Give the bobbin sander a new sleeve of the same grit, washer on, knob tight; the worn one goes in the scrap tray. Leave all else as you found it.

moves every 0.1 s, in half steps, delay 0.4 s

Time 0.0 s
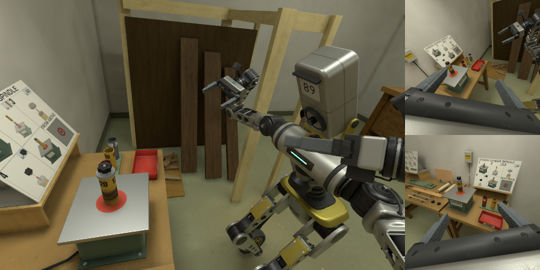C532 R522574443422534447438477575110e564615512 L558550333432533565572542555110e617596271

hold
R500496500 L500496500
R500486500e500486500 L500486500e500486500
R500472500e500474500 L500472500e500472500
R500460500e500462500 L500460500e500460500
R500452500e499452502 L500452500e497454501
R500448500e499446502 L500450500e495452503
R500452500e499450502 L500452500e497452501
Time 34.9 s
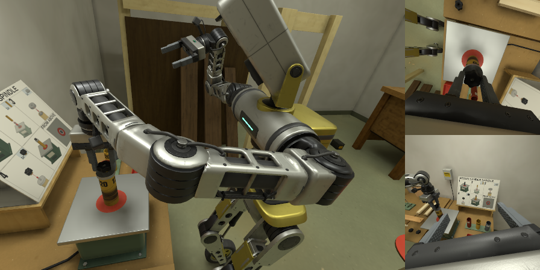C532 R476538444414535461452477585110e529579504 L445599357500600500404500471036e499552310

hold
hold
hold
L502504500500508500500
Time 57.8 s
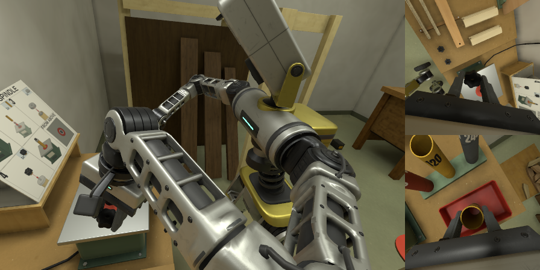C532 R448651443467594503509500600044e508576496 L467590310471595496411474538036e533551262

R500490500
R500474500
R496452501
R491428497500498500500e501470506
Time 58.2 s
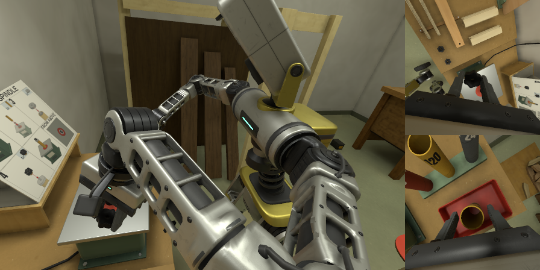C532 R449651443468595503509500600066e508576495 L466590310471595496411474538036e533551262

R468430491500496500500e485478494
R432454480500492500500
R407482472500492500500
R396496469500492502500
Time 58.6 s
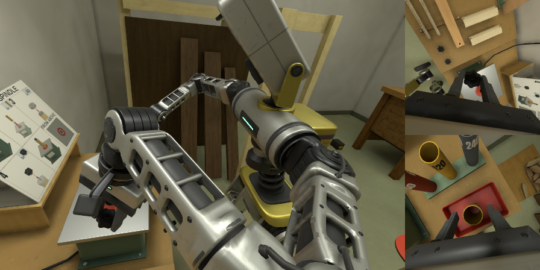C532 R448644443468595503509500600066e509575496 L466590310471595496411474538036e533551262

R398502471500494502500
R405504472500494502500
R419504476500494502500
R443502482
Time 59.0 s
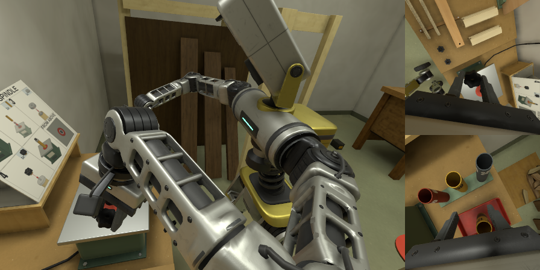C532 R433635438467595501504500600066e502573491 L466590310470595496411474538036e533552262

R466502491500498502500
hold
hold
R500500500
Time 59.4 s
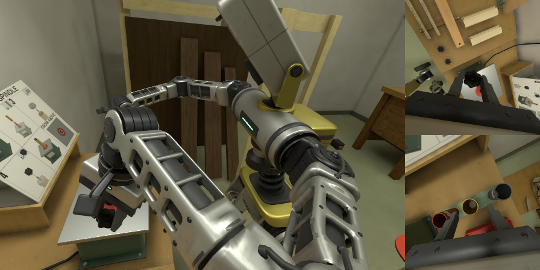C532 R414636433467594500499500600066e490576478 L466590310471595496411474538036e533552263

hold
hold
hold
hold
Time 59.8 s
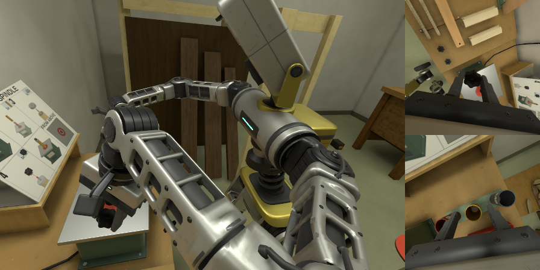C532 R411636432466594500498500600066e487576475 L466590310471595496411474538036e533552263

hold
R502512500
R502526500
R502542498
R500550498
R500546500
R500534500
R500516500
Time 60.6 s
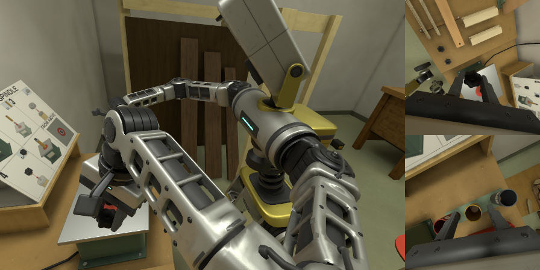C532 R411639432466594499498500600066e487577475 L467590310471595496411474538036e533552262

hold
hold
R500500500500500500495
hold
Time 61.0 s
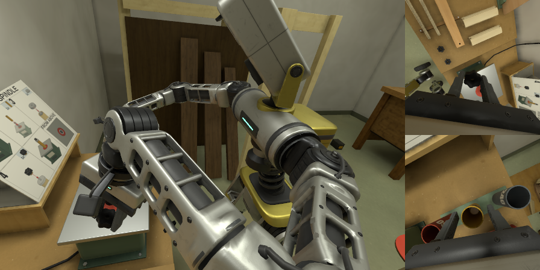C532 R411648431466594500498500600066e487581473 L466590310471595496411474538036e533552262

R500500500500500500495
hold
R500500500500500500495
hold
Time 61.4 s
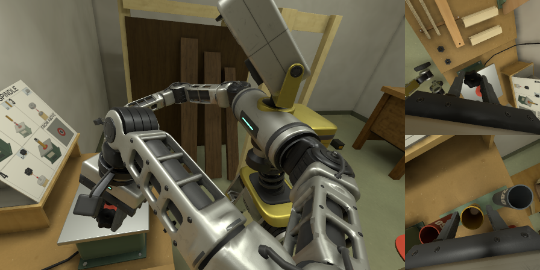C532 R411649431466594500498500600061e487581473 L466590310471595496411474538036e533552262

R500500500500500500495
hold
R500500500500500500496
hold
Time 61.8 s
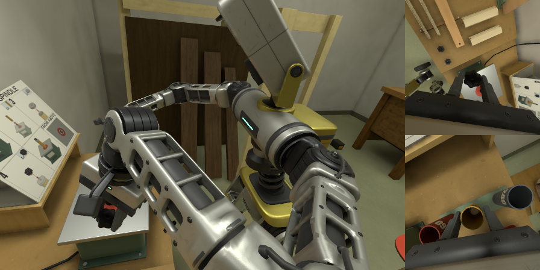C532 R412649431466594500498500600050e487581473 L466590310471595496411474538036e533552262

hold
hold
R500486500e498488502
R500468500e499480506
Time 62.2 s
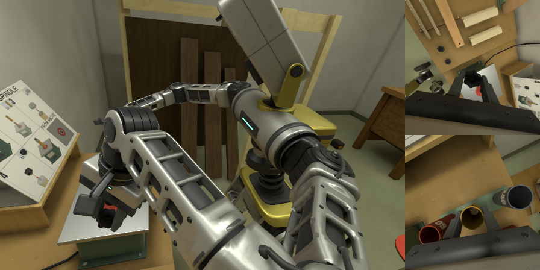C532 R412649431466594500498500600043e487581473 L466590310471595496411474538036e533552262

R500444500
R502428500500498498500
R500410500500492500500
R500402498500488500500
R500398498500486500500
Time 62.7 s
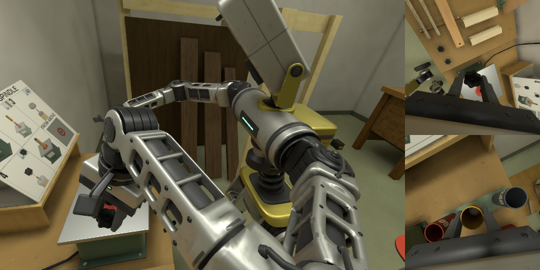C532 R411644431466594500498500600043e487579474 L466590310471595496411474538036e533552262

R500396498500484500500
R503398495500484500500
R506398485500484498500
R513406468500484498500
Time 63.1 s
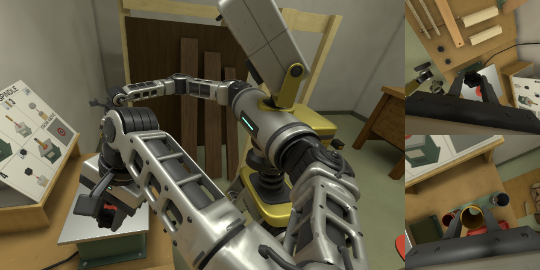C532 R412624431466594497492500600043e487572476 L466590310471595496411474538036e533552262

R521416450500484500500
R528430433500484500500
R534442420500486500500e481468467
R537452413500486500500
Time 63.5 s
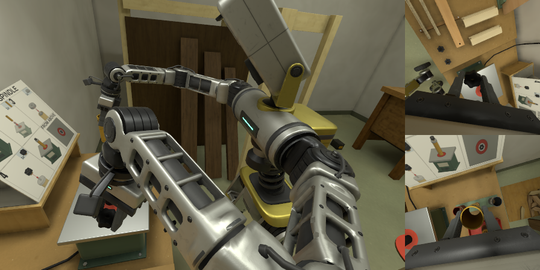C532 R413602429467594493480500598043e487565477 L466590310471595496411474538036e533552262

R537454413500486500500
R537454413500486500500
R537454413500486500500
R539454413500484500500
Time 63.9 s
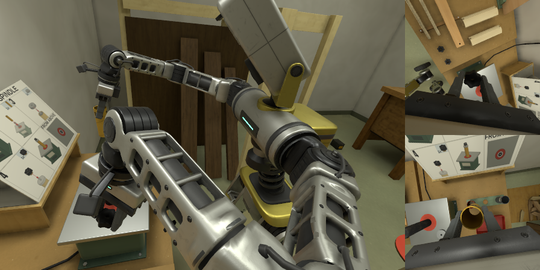C532 R419587414468594490469500595043e484558471 L466590310471595496411474538036e533551262

R537454413500484500500
R537458413500486498500
R539464411500486498500
R540474407500486500500
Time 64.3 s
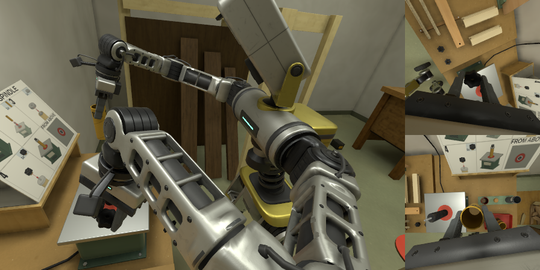C532 R427577395469594486459500591043e480553462 L466590310471595496411474538036e533551262

R542484407498484500500
R541500411498484500500
R535516422500488500500
R521540450500492500500
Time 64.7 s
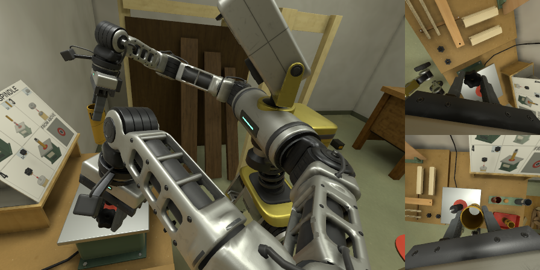C532 R436569376472594483449500586043e477547448 L466590310471595496411474538036e533551262

R509560478
R501558496
R500540500
R500520500
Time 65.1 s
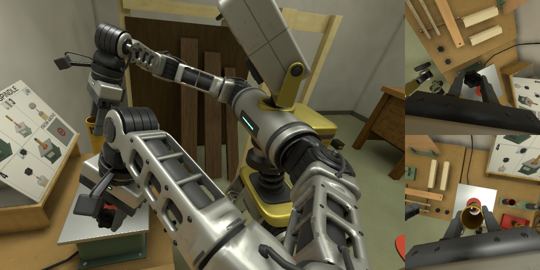C532 R444570358473594481441500580043e476545434 L467590310471595496411474538036e533551262

hold
R500500500
hold
hold
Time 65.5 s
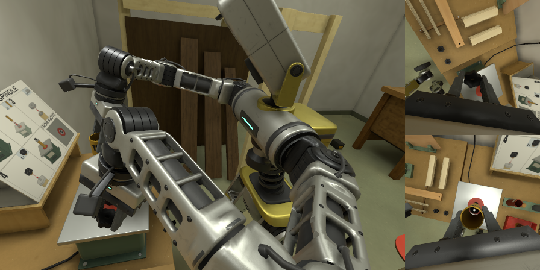C532 R444580356474594480440500580043e474550434 L466590310471595496411474538036e533551262

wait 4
R500506500
R500514500
R500520500
R500522500
R500532500
R500544500
